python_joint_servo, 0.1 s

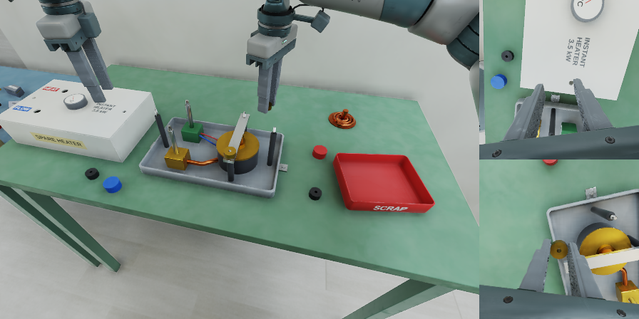R joints 104 31 -90 96 -77 96 -163, 617 -146 949, 0 0 -100, -74 67 0, 26. L joints 111 35 -97 83 105 -97 -47, 672 240 984, 1 0 -100, 100 -7 1, 45. Torso joints 555. Camera 135 -10 1280, 67 -10 -73, -14 -99 0
right.servo_j([1.820, 0.549, -1.564, 1.669, -1.352, 1.682, -2.847])
right.gripper.move(0.026)
left.servo_j([1.930, 0.618, -1.695, 1.443, 1.838, -1.689, -0.822])
left.gripper.move(0.045)
torso.move(0.555)

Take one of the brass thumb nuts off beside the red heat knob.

right.servo_j([1.773, 0.696, -1.589, 1.757, -1.404, 1.649, -2.849])
right.gripper.move(0.000)
left.servo_j([1.910, 0.563, -1.618, 1.609, 1.858, -1.695, -1.248])
